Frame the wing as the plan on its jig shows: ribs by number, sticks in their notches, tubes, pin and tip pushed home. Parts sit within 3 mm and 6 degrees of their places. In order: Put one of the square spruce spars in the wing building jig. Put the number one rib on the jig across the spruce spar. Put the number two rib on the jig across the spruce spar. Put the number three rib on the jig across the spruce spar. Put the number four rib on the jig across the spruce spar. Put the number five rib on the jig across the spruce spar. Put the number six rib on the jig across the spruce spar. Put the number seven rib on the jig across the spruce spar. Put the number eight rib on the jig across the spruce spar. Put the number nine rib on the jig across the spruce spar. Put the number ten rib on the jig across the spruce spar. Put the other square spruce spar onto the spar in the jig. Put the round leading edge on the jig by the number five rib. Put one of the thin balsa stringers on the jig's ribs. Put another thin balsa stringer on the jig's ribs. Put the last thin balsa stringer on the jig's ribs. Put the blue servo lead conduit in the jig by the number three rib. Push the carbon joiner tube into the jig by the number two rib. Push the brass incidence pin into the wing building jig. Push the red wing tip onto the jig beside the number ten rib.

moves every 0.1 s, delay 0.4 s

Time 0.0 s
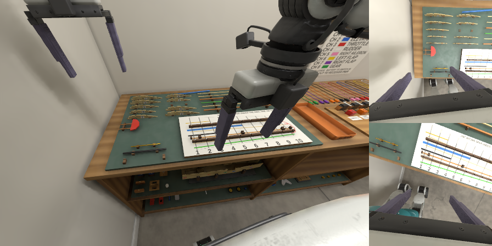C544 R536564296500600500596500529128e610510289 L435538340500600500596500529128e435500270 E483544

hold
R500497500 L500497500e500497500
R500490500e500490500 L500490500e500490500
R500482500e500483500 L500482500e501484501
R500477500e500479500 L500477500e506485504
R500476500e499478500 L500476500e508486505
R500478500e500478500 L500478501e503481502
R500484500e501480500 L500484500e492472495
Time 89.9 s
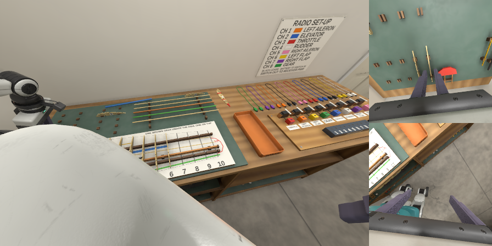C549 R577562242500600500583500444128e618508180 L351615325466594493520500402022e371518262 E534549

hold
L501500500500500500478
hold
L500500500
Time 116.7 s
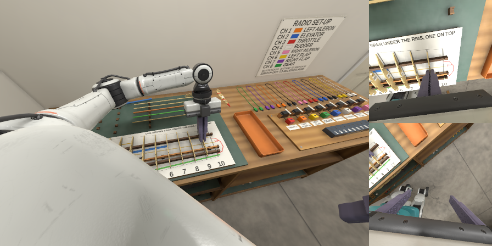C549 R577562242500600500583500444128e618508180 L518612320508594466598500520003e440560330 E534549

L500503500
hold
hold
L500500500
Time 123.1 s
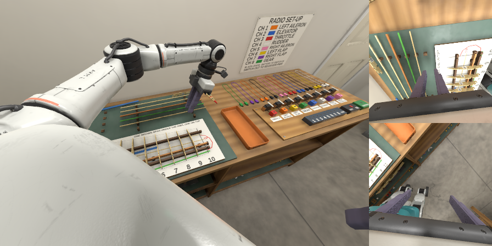C549 R578562240500600500581500441128e618509178 L503604359468594489534500406025e458537333 E534549

L481499501500496500500 B500500479
R500500499 L480500500500496500500 B500500479
R500500499 L479500500500496500500 B500500478
L479500500500496500500 B500500478
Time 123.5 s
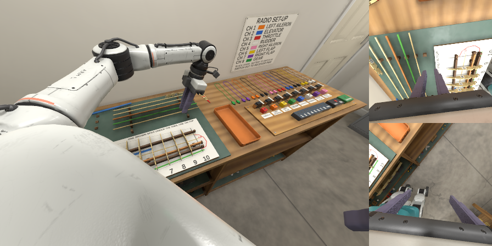C549 R578563239500600500581500441128e618510177 L496605360468594487538500408025e450537334 E534549

R501500499 L479500499499496500500 B500500477
L478500499499496500500 B500500477
R500500499 L478500499500496500500 B500500476
L477500498500495501500 B500500476
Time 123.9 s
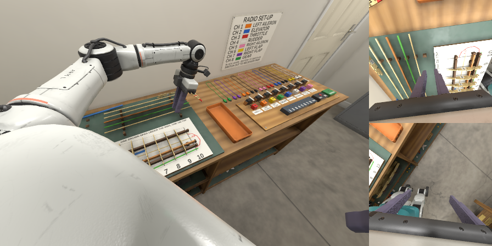C549 R578563238500600500581500441128e618510176 L487605360470594486544500410025e441537334 E534549

R500500500500501500500 L476500497500495501500 B500500476
R500500500 L476500497500496500500 B500500476
L476500497500495500500 B500500476
L476500496500495500500 B500500476
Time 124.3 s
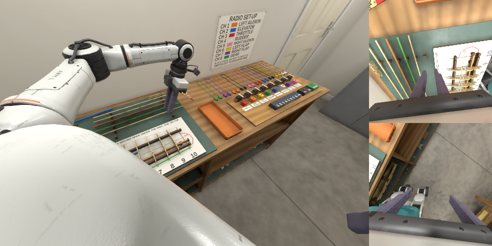C549 R579563238500600500581500441128e618510176 L477605359471594483549500413025e432537333 E534549

L476500496499496500500 B500500475
L477500495499495500500 B500500475
L477500495500495500500 B500500476
L476500495500495500500 B500500476
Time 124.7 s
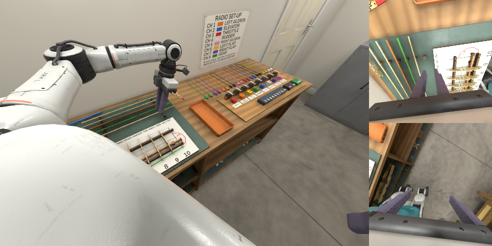C549 R579563238500600500580500440128e618510176 L466605358472594481556500417025e422537330 E534549

L476500494500495500500 B500500476
L477500493500496500500 B500500476
L478500493500496501500 B500500477
L478500493500495501500 B500500477
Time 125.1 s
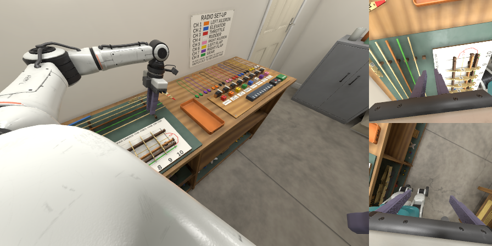C549 R579563238500600500580500440128e618510176 L456605356473594479562500421025e413537327 E534549

R500500501 L478500493500495500500 B500500478
L478500493499496500500 B500500478
R500500501500499500500 L479500492499496500500 B500500479
L480500492500496500500 B500500479
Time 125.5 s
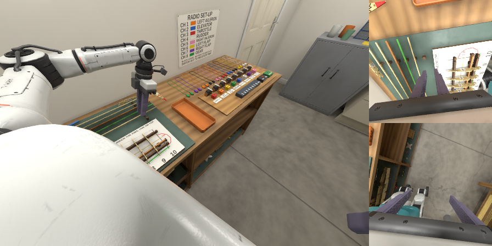C549 R579563238500600500580500440128e618510176 L446605353475594478567500426025e404537322 E534549

L480500492500496500500 B500500480
L481500492500496500500 B500500480
R499500501 L482500492500496500500 B500500481
L482500491500496500500 B500500482
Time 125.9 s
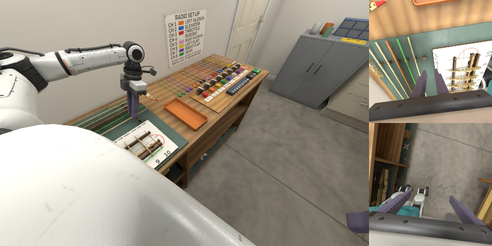C549 R579563238500600500580500441128e618510176 L436605350476594475572500431025e396537316 E534549

R500500502 L483500491500496500500 B500500483
L484500492500496500500 B500500484
R500500501500499500500 L485500493499497500500 B500500485
R499500501 L485500493499497500500e491503489 B500500486
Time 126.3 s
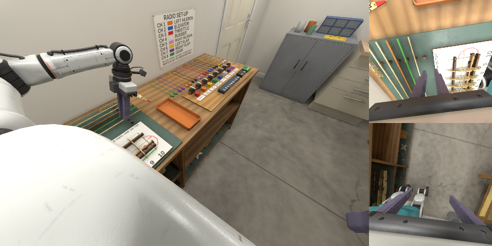C549 R578563239500600500581500441128e618510176 L427605346478594474576500435025e390537310 E534549

L486500492500497501500e491503488 B500500486
R500499501 L488500493500497500500e492501489 B500500487
R500499502 L489499493500497500500e493499490 B500500489
R499501502500499500500 L489500493e493500491 B500500490
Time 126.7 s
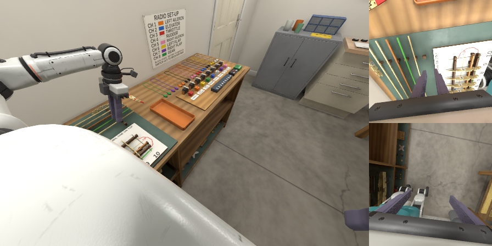C549 R578563239500600500581500441128e618510177 L420605343480594473580500440025e385536304 E534549

L489500494500498500500e494500491 B500500491
R499500501 L491500495500498500500e495500493 B500500492
L492500495500498500500e495500494 B500500493
R500500502 L494500496500498500500e496501494 B500500494
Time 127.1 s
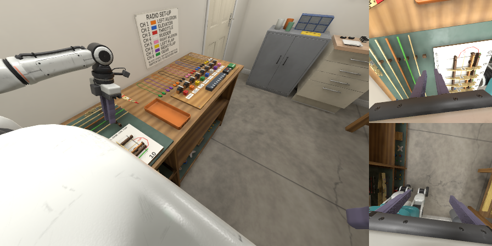C549 R578561240500600500581500441128e618509178 L414604339481594472583500444025e381536299 E534549

R500500502500499500500 L494500496e497501495 B500500495
L495500497500499500500e497501496 B500500496
R499500501 L496500497500499500500e498500497
R499500502 L496500497e498500497 B500500499
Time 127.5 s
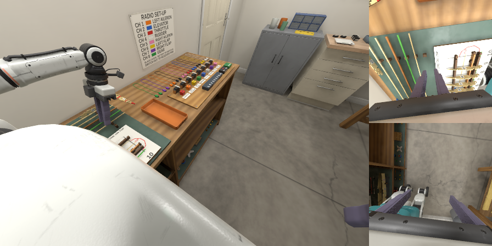C549 R578561240500600500582500442128e618509178 L410603337482594471584500446025e379536295 E534549

R500500502500499500500e501499501 L488500492500497500500e494502488
R500500501e500498501 L487500490 B502500500
R499500501e499497501 L491500491 B505500500
L495501494 B507500500
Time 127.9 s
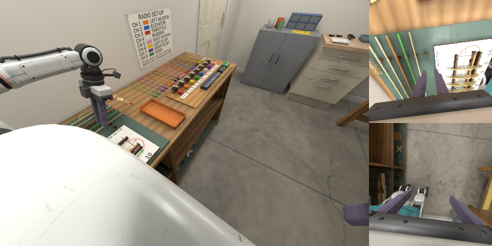C549 R578561241500600500582500443128e618509179 L408603335482594471585500448025e378536293 E534549

L495500494 B509500500
L494500491 B511500500
L493500489 B513500500
L493500489 B514500500
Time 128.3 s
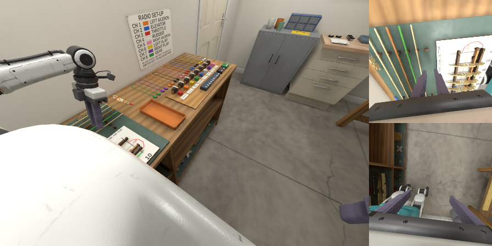C549 R577562242500600500583500444128e618508180 L404604332483594471587500450025e375537288 E534549

L492500489 B515500500
L492500488 B515500500
L492500488 B515500500
L492500488 B514500500
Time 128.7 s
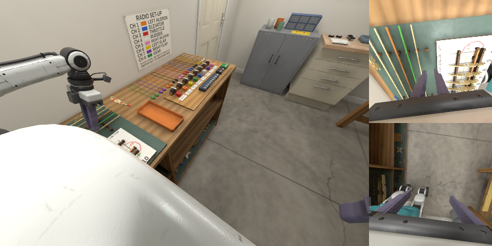C549 R577562242500600500583500444128e618508180 L401604328483594471586500450025e374537284 E534549

L492500489 B513500500
L493500490 B513500500
L494500491 B511500500
L495500493 B509500500
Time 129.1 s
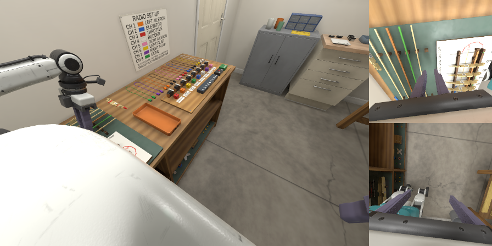C549 R577562242500600500583500444128e618508180 L397604323483594471587500450025e371536278 E534549

L495500494e500502493 B507500500
L497500496e500504497 B505500500
L499500498 B503500500
hold
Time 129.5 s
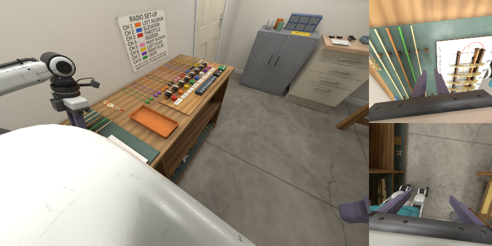C549 R577562242500600500583500444128e618508180 L394604318483594471587500450025e370536272 E534549

hold
hold
Re500500500 L491502510e501492505
L480504521500500501500e503484513
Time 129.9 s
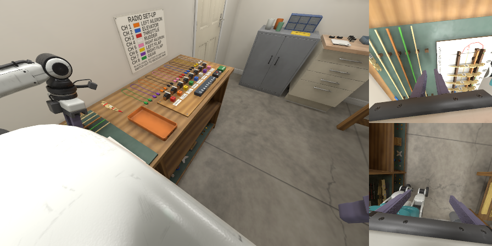C549 R577562242500600500583500444128e618508180 L393604317483594471587500450025e370537270 E534549

L472505529e504486517
L466506535501501502500
L463506538502501502500
L463506539502501502500
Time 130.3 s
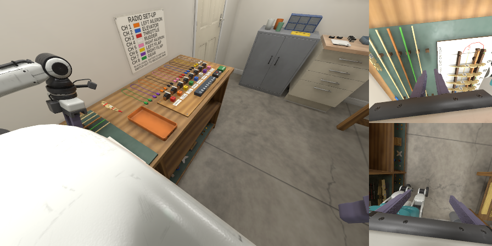C549 R577562242500600500583500444128e618508180 L391604318483594471587500450025e370536271 E534549

L463507539
L464507538502501502500
L465506536502501503500
L469505532
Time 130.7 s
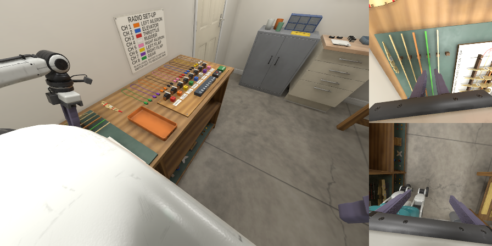C549 R577562242500600500583500444128e618508180 L377607333481594471586502450025e372532280 E534549

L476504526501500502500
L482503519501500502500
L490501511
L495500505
